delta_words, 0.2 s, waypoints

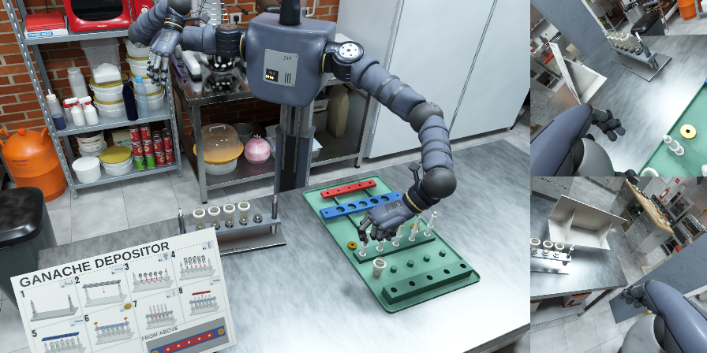R -287 512 1201, 0 100 0, -40 0 -92, 96, tips 15 -12 123, 21 106 124, 4 106 125, -13 107 122, -28 104 102. L 317 755 740, -1 100 0, 100 1 3, 47, tips 15 -15 125, 24 -78 126, 6 -78 126, -10 -40 66, -21 -39 60. Base. Camera 914, 1 60 80, 100 -2 0

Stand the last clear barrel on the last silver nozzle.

R right 0t500500500 L right 24 down 29 near 9 ccw 4 tipright 1 close 1t500500500i500500500m500501500r500500500l500500500 B500500500
